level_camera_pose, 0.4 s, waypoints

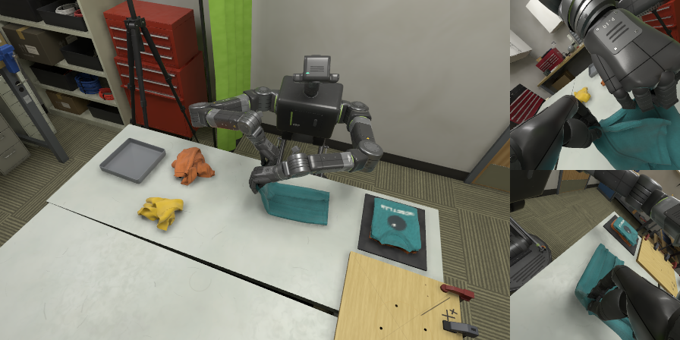R 67 885 868, -17 98 5, 95 17 -24, 0, tips 14 37 125, 20 51 126, 6 51 126, -13 47 122, -28 49 109. L 33 885 743, -19 98 5, 95 19 -25, 0, tips 13 -43 124, 17 -55 126, 1 -52 128, -13 -47 121, -28 -49 109. Base. Camera 1026, 2 73 68, 100 -2 0
R517721467483598505595517476000t500500500i500500500m500500500r500500500l500500500 L508721436481598505595519475000t500500500i500500500m500500500r500500500l500500500 B500500500

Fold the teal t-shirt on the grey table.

R529716464475597506594526476000t505536483i500482491m499490495l500501500 L521716433473596507593528476000t505468484i503517492m504513493
